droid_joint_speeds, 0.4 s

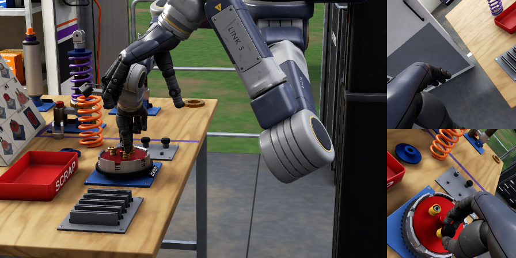R joints 7 83 -109 81 69 -104 155, 462 -90 89, 0 0 -100, 21 -98 0, 16, tips 13 31 124, 24 62 125, 6 62 124, -10 40 60, -21 40 54. L joints -85 -66 143 127 86 -111 15, 305 370 328, 0 0 -100, -100 0 0, 96, tips 15 12 123, 21 -106 124, 4 -106 125, -13 -107 122, -28 -104 102. Torso joints 566. Base. Camera 61 1433 603, 14 -95 -29, -99 -15 -1

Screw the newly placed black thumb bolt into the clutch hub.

[-0.06, 0.00, 0.02, -0.18, 0.19, -0.07, 0.21, 0.78, -0.009, -0.060, 0.019, 0.003, 0.035, 0.008, 0.001, 0.028, 0.009, 0.000, 0.000, 0.004, -0.001, 0.000, 0.003, 0.01, 0.00, 0.00, 0.00, 0.00, 0.00, 0.00, 0.00, 0.000, 0.000, 0.000, 0.000, 0.000, 0.000, 0.000, 0.000, 0.000, 0.000, 0.000, 0.000, 0.000, 0.000, 0.000, 0.001, 0.000, 0.000, 0.000]
